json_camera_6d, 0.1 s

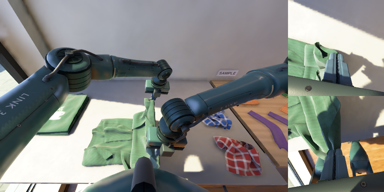R 53 199 393, -11 75 65, 99 9 7, 2. L 53 10 607, -9 54 84, 100 7 6, 3. Base. Head 0 41. Camera 1404, 0 -75 -66
{"right": {"position": [0.053, 0.199, 0.393], "rotation": [0.008, -0.657, 0.753, 0.993, 0.092, 0.069], "gripper": 0.002}, "left": {"position": [0.053, 0.010, 0.607], "rotation": [0.026, -0.839, 0.543, 0.995, 0.072, 0.063], "gripper": 0.003}, "base": [0.000, 0.000, 0.000], "head": [-0.001, 0.722]}

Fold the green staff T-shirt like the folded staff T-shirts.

{"right": {"position": [0.052, 0.199, 0.393], "rotation": [0.008, -0.657, 0.754, 0.993, 0.092, 0.069], "gripper": 0.000}, "left": {"position": [0.053, 0.010, 0.607], "rotation": [0.027, -0.839, 0.543, 0.995, 0.072, 0.062], "gripper": 0.000}, "base": [-0.003, -0.033, -0.001], "head": [-0.001, 0.723]}
